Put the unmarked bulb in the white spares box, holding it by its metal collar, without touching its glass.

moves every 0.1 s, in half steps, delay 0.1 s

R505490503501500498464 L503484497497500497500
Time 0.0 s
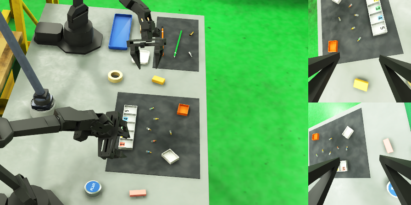C543 R495811524547584527485538409066 L511818632513585449409531529066

R508494517502504501500
R517502537505508505500
R530508565509518512500
R542514591512524516500
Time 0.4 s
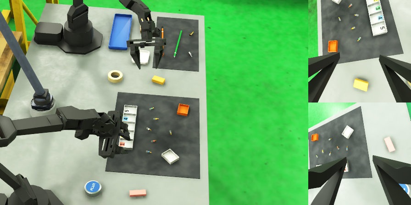C543 R496813527544586526479538410035 L511818632513585449409531529066

R550514607512532518500
R552516617514534515500
R551514618513536513500
R550514614514538509500
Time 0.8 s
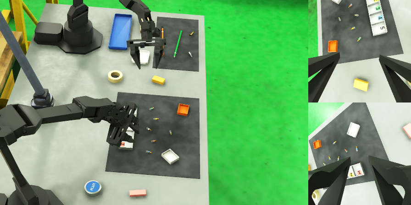C543 R503817542540588524459541418030 L511818632513585449409531529066

R547516610516538506500
R544518609516538506500
R543518605517538504500
R545518602517540502500
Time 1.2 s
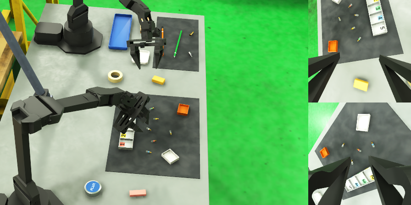C543 R510823560539589522437544436030 L511818632513585449409531529066

R545518596518540500500
R548518589518540500500
R551520578518540500500
R555522567518540500500
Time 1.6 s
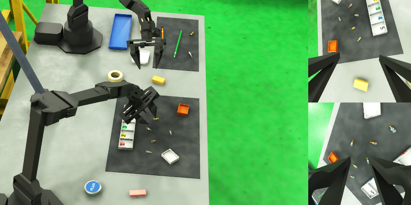C543 R516828572542588521424547455030 L511818632513585449409531529066

R555520551516538498500
R551518535514532499500
R542510523510526498500
R534502514508518498500
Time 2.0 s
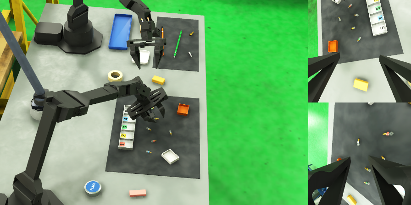C543 R524834580545587518415548477030 L511818632513585449409531529066

R529494508505512497500
R522488505505506497500
R515484505
hold
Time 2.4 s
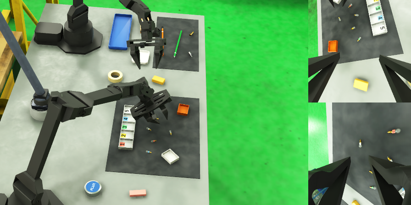C543 R526836580546588516414548482030 L511818632513585449409531529066

hold
R510482506503502497494
R514490505500502500500
R519500504495504505500
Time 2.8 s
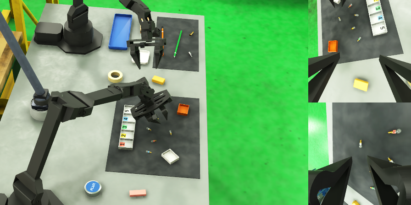C543 R527836580546588516414548482024 L511818632513585449409531529066

R525516500489506513500
R530526497486508520500
R532530496485508522500
R530528495484508520500
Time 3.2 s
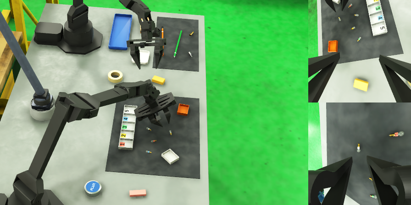C543 R529842580538592508410539480024 L511818632513585449409531529066

R524520496487506515500
R518510500492504510500
R515498503497504505500
R513490503499502502500
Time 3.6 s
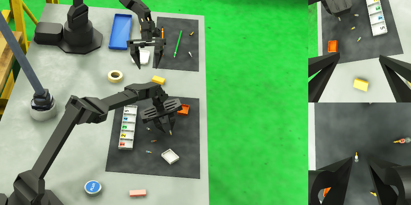C543 R532848579529596499406528480024 L511818632513585449409531529066

R513486503
hold
hold
hold
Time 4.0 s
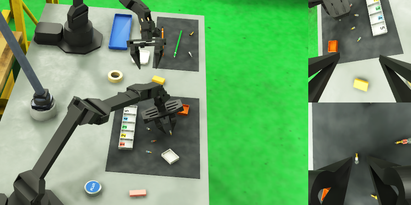C543 R532849578527596498406526480024 L511818632513585449409531529066

R511486504502502500491
R515492505
R519494502500502502500
R519494502500500502500
R517494502499500502500
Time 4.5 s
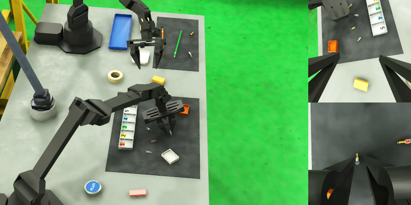C543 R533850579525597497405524480015 L511818632513585449409531529066

R515492503
R512492505
R510492506501502498500
hold
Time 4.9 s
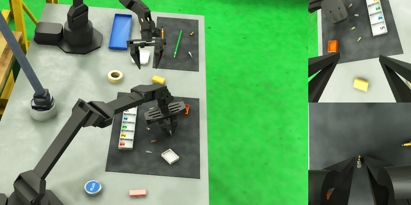C543 R534851578524597495405522479015 L511818632513585449409531529066

hold
hold
R507492504501500498484
R507494504
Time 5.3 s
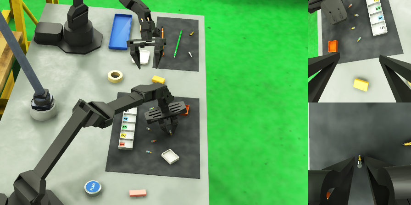C543 R534851578523597495405522480015 L511818632513585449409531529066

hold
hold
hold
hold
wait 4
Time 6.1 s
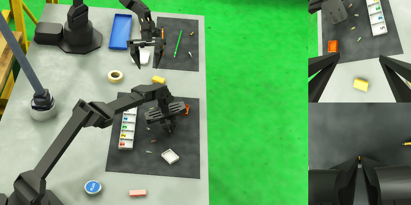C543 R534851578523597494405521479004 L511818632513585449409531529066

R511452504505498495500
R514414499506492492500
R513392468506478492500
R513378435506466492500
R515394398506458492500
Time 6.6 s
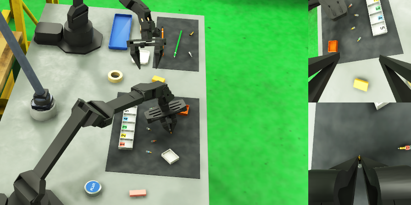C543 R534844575523597496408521468004 L511818632513585449409531529066

R516428377504458493500
R513458382504462493500
R508476404504468493500
R504486437505476495500
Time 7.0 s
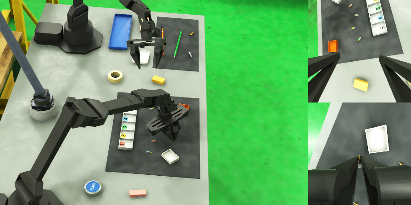C543 R536840556524597501418521447004 L511818632513585449409531529066

R500490467507482494500
R503484487
R504476499506496492500
hold
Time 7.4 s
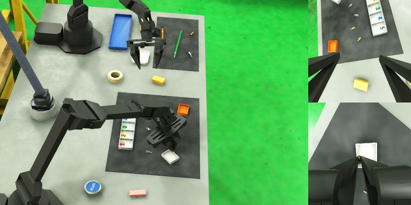C543 R535844551523597503422520441004 L511818632513585449409531529066

hold
R507462504
hold
R507466503504500493500
R502490500501500498500
R497516497500500500500
R496530493498500500500
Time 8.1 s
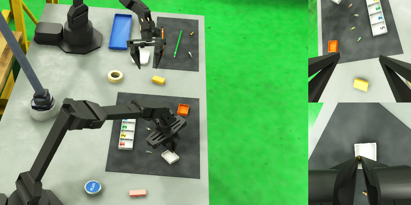C543 R534845551523597503422520441004 L511818632513585449409531529066

R496536491
R500528490
R502520491
R504512493
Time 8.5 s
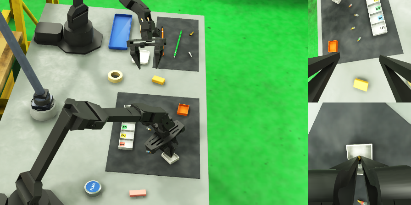C543 R533850550521598502422519441004 L511818632513585449409531529066

R504508493
hold
hold
R502508491500502500510
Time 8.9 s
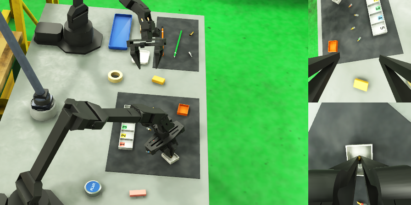C543 R534851550522597503422520440005 L511818632513585449409531529066

R502508491500502500508
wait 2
R502488489500502500500
R506452492503502495500
R513418495506502492500
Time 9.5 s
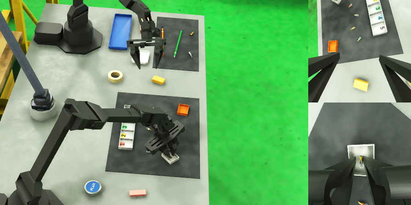C543 R534851550524597504422521441012 L511818632513585449409531529066

R523390501509502487500
R522382507512502483527
R510398506513500478500
R492416502513500478500
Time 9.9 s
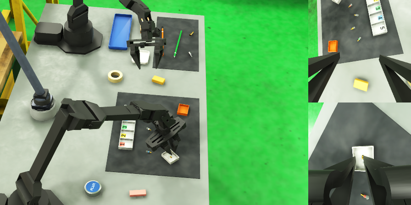C543 R535843549525597505422523441013 L511818632513585449409531529066

R485426497515500478500
R481430498515500476500
R482430500515500476500
R482430500517500475500
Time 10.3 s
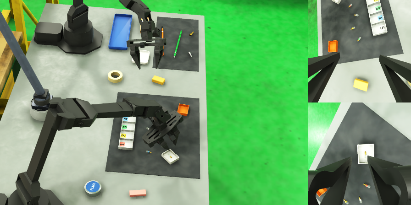C543 R533835548533594510424533443031 L511818632513585449409531529066

R480430501517498475500
R480434501515498476500
R482440500513498478500
R484448502510498481500
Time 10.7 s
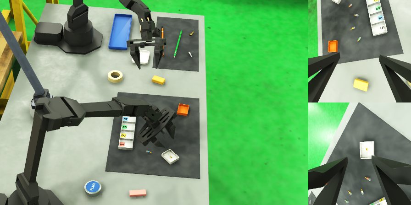C543 R530829548542589516428544446040 L511818632513585449409531529066

R488454503509500486500
R495458503507500488500
hold
hold
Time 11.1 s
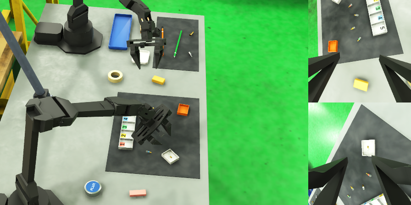C543 R527826547547586518431549447040 L511818632513585449409531529066

R501470504
hold
hold
hold
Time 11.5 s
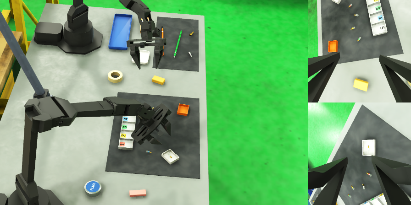C543 R527825547548586519431550447040 L511818632513585449409531529066

hold
hold
hold
hold
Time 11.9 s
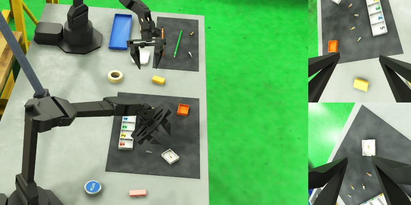C543 R527825547548586519431550447040 L511818632513585449409531529066

done
